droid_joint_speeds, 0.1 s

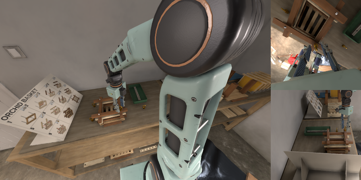R joints 1 8 22 116 -4 57 154, 401 131 166, 0 0 -100, 75 -66 0, 42. Torso joints 304. Base. Camera 3 116 630, 75 -17 -64, -22 -98 0

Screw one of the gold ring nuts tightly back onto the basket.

[0.08, 0.00, 0.09, 0.00, -0.02, 0.00, -1.07, 0.70, 0.000, 0.000, 0.000, 0.00]
